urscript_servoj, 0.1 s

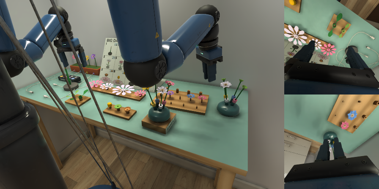R joints 13 0 109 -6 -99 33, 453 -328 179, 15 -14 -98, 74 68 1, 17. L joints 17 -16 131 0 -110 0, 330 292 211, 10 3 -99, -29 96 0, 94. Torso joints 825. Base. Camera -201 -403 455, 75 45 -48, 48 -87 -7
servoj([0.2318, 0.0035, 1.9089, -0.1056, -1.7353, 0.5692]) # right
rq_move(209) # right
servoj([0.2967, -0.2790, 2.2922, -0.0015, -1.9114, 0.0014]) # left
rq_move(0) # left
set_torso([0.825])
set_base([0.000, 0.000, 0.0000])

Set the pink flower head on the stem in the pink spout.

servoj([0.1886, 0.0363, 1.8469, -0.1150, -1.7529, 0.7686]) # right
rq_move(182) # right
set_base([0.000, 0.000, 0.0001])
